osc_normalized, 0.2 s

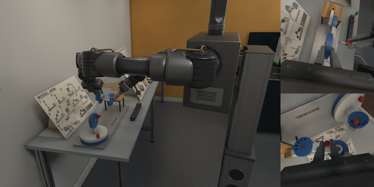R 603 -67 197, 62 35 -70, -24 94 26, 16. L 683 4 242, 12 -56 -82, -98 -21 0, 16. Base. Camera -6 895 679, 38 -84 -38, -91 -41 -2

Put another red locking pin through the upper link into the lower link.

[0.030, 0.021, 0.002, 0.038, 0.024, -0.049, 1.00, 0.000, 0.000, 0.000, 0.000, 0.000, 0.000, 1.00, 0.000, 0.000, 0.000]
